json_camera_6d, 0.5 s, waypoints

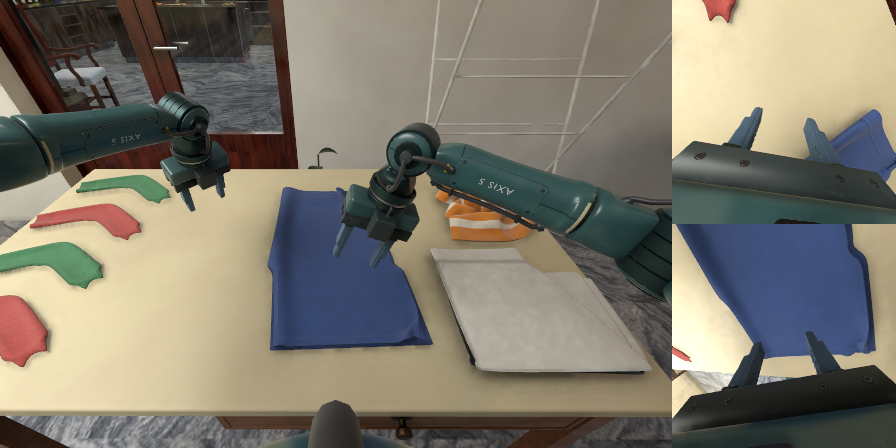R 36 54 521, -33 74 59, 94 28 17, 58. L -286 -57 653, -18 56 81, 73 -47 49, 59. Base. Head 0 40. Camera 650, 0 -76 -64
{"right": {"position": [0.036, 0.054, 0.521], "rotation": [0.037, -0.613, 0.789, 0.944, 0.280, 0.173], "gripper": 0.058}, "left": {"position": [-0.286, -0.057, 0.653], "rotation": [-0.659, -0.677, 0.327, 0.730, -0.471, 0.495], "gripper": 0.059}, "base": [0.000, 0.000, 0.000], "head": [-0.001, 0.700]}

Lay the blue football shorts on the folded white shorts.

{"right": {"position": [0.069, 0.033, 0.549], "rotation": [0.376, -0.495, 0.783, 0.869, 0.483, -0.111], "gripper": 0.062}, "left": {"position": [-0.249, -0.046, 0.640], "rotation": [-0.817, -0.455, 0.356, 0.577, -0.619, 0.533], "gripper": 0.062}, "base": [0.000, 0.000, 0.000], "head": [0.001, 0.700]}
